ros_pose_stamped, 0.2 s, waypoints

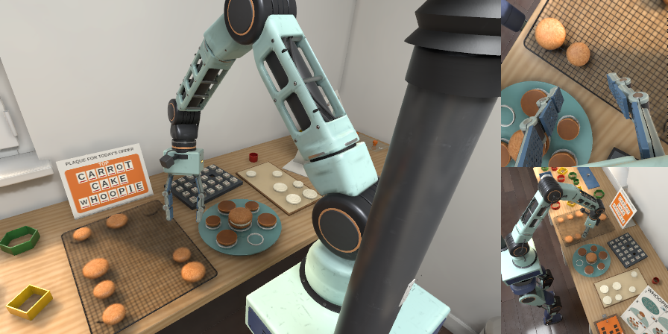R 464 111 114, -21 18 -96, 65 76 0, 70. Base. Camera -157 360 647, 69 -53 -50, -59 -80 3
pose: {position: {x: 0.4642, y: 0.1113, z: 0.1140}, orientation: {x: -0.341, y: -0.930, z: -0.049, w: 0.132}}
gripper: {position: 0.0702}
base: {forward: 0.0000, left: 0.0000, turn_left: 0.000}

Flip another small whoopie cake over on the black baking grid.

pose: {position: {x: 0.4968, y: 0.1531, z: 0.1174}, orientation: {x: -0.409, y: -0.889, z: -0.092, w: 0.186}}
gripper: {position: 0.0680}
base: {forward: 0.0000, left: -0.0001, turn_left: 0.000}
